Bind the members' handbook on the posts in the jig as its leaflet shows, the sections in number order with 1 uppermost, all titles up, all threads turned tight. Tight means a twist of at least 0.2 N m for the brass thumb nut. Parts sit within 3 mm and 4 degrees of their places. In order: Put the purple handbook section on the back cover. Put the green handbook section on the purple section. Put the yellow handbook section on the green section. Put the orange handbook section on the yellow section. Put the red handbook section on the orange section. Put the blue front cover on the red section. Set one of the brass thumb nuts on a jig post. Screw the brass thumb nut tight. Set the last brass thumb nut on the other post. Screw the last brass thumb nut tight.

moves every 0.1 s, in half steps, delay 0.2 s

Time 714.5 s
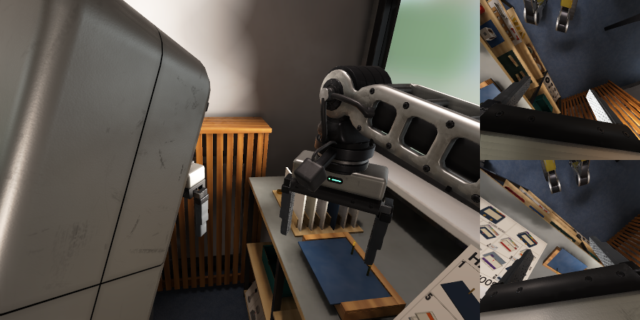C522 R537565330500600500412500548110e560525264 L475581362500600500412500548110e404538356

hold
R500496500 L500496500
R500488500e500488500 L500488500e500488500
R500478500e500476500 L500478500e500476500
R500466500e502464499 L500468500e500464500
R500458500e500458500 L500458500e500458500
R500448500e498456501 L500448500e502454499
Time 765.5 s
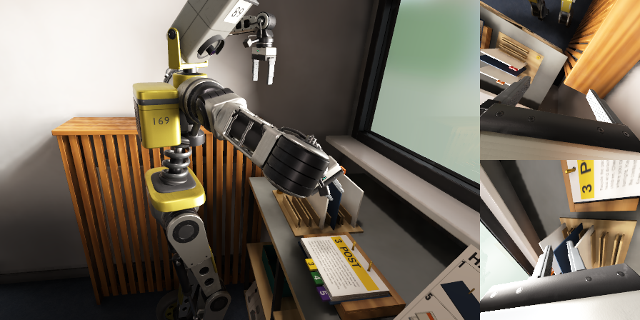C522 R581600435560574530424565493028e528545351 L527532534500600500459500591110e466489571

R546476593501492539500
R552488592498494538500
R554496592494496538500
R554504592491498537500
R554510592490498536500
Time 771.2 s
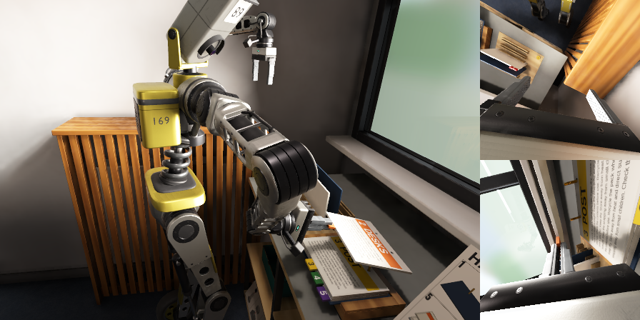C522 R568612407594517529483598497005e522545348 L527532534500600500459500591110e466489571

R466528485502492486500
R489526496
R501516502
hold
hold
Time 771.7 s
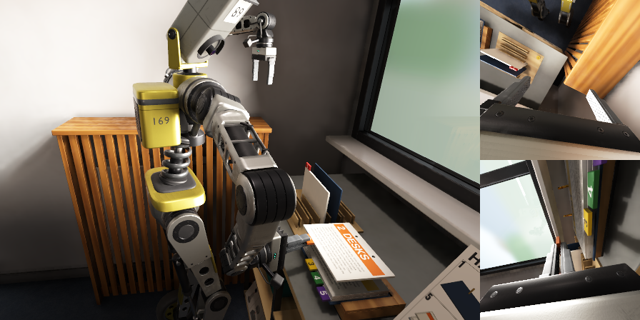C522 R554620401592501539500600500005e515556348 L527532534500600500459500591110e466489571

R502498499
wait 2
R499502503501500497500
R497506504
R498508501
R500508500
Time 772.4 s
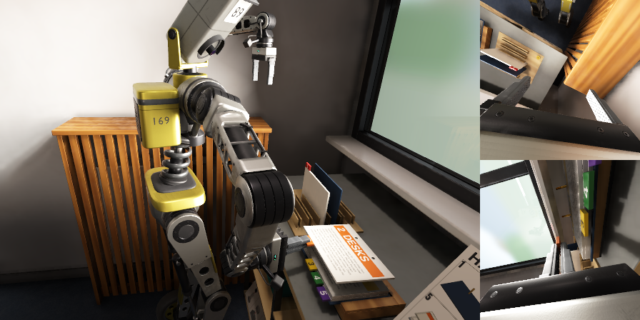C522 R554621401592500539500600500005e515557348 L527532534500600500459500591110e466489571

R500512500
R500516500
R500520500
R500522500
R500522500
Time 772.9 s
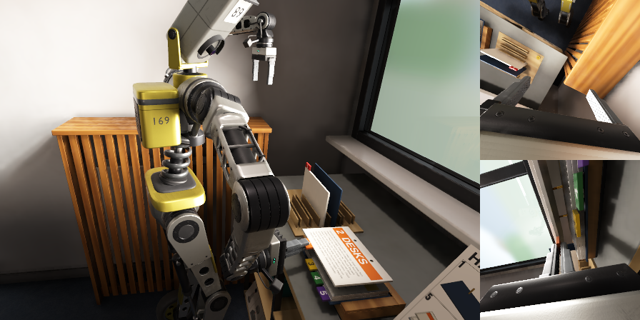C522 R554625401592500539500600500005e513561349 L527532534500600500459500591110e466489571

R500522500
R500518500
R500512500
R500506500
hold
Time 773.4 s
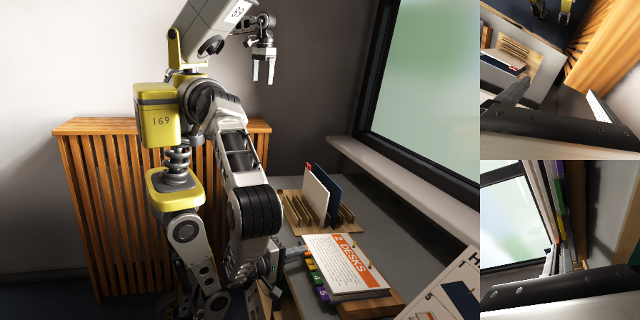C522 R554630401592500539500600500005e511565350 L527532534500600500459500591110e466489571

hold
hold
R500500500500500500510
R500500500500500500509
hold
hold
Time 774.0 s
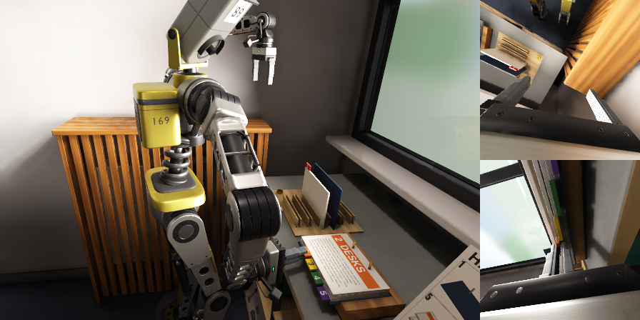C522 R554631401592499539500600500015e511566350 L527532534500600500459500591110e466489571

R495500498
R486500498
R474500497
R467500496
R470490501499500507514
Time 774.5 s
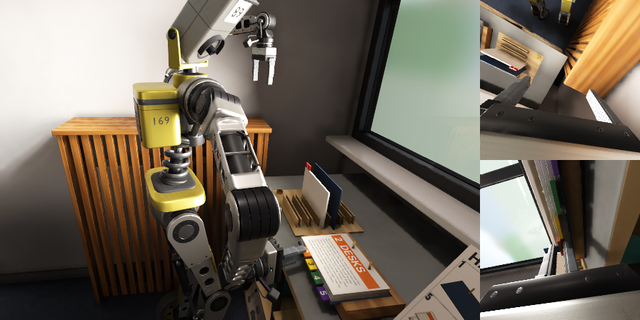C522 R552631401592500539500600500014e511566350 L527532534500600500459500591110e466489571

R480472514499502516500
R499458527498504523500
R520454537497504530500
R541456549496504537500
R560464556496506539500
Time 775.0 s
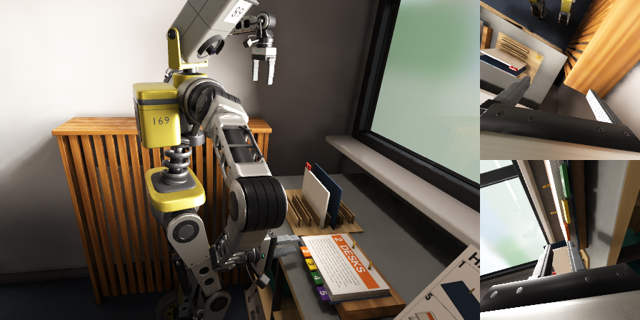C522 R549623406592516536484599498028e515556347 L527532534500600500459500591110e466489571

R571474557497506537500
R577480556498504534500
R578480554500502533500
R574478549501502530500
R563474545502504528500
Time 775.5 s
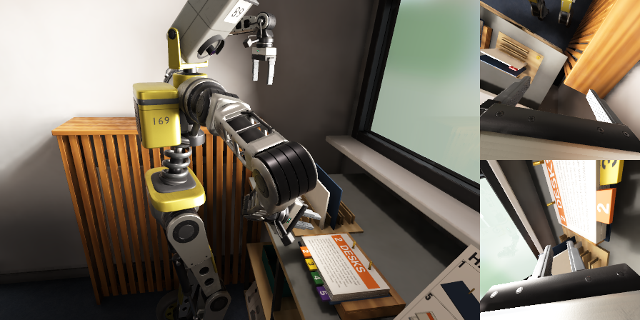C522 R566616419584544532455589497028e522545348 L527532534500600500459500591110e466489571

R554470543502504528500
R541464545504502527500
R528462546504500527500
R514462549503500530500
R502464556502498532500
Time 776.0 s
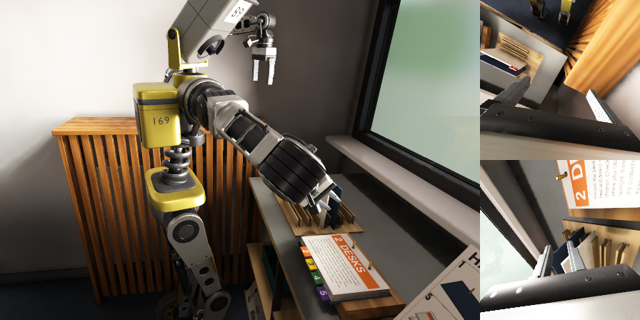C522 R580608432571563532434575500028e526545350 L527532534500600500459500591110e466489571

R493472565503496534500
R488480572502494537500
R485484580501492539500e559568574
R485486591499490540500e569562596
R485486600496492539500
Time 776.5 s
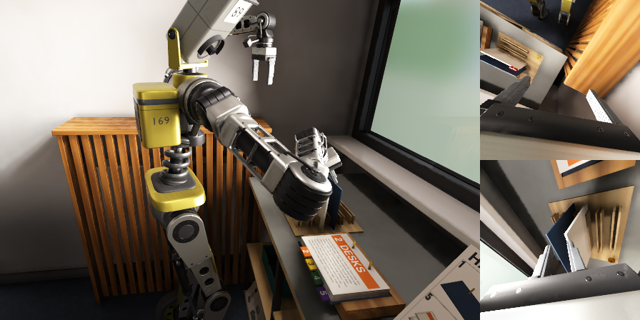C522 R580600449548581535414551498028e533559358 L527532534500600500459500591110e466489571

R486484606494492538500
R484484607491492537500
R484486607488494536500
R483486596487494533500
R486486577488496526500
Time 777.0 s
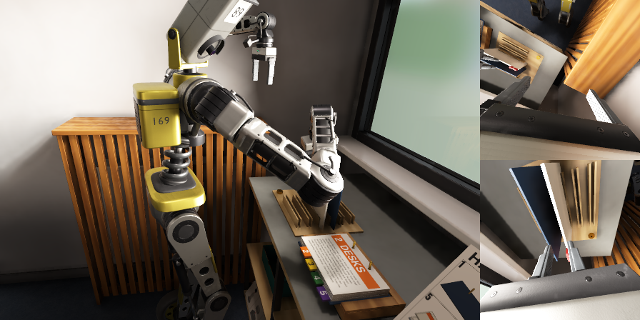C522 R576596476513594532402517489028e552571389 L527532534500600500459500591110e466489571

R491490551492498515500
R495496522496498506500
hold
hold
hold
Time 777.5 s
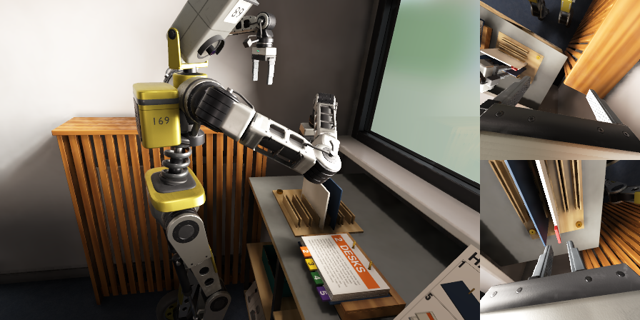C522 R573593491496597524401500485028e558569413 L527532534500600500459500591110e466489571

hold
R502520499
R500540500
R500548500
R500542500
R500532500
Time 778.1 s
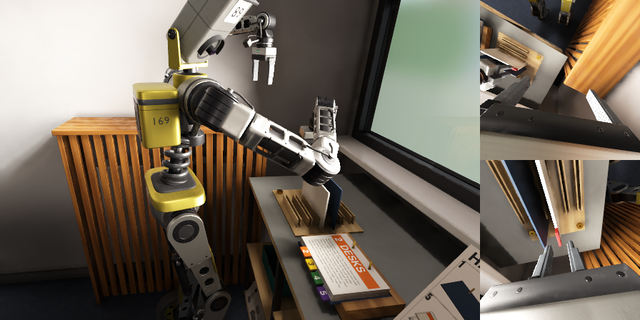C522 R573599491497597524401500485028e557571412 L527532534500600500459500591110e466489571

R500518500
R500508500
hold
hold
R500500500500500500472
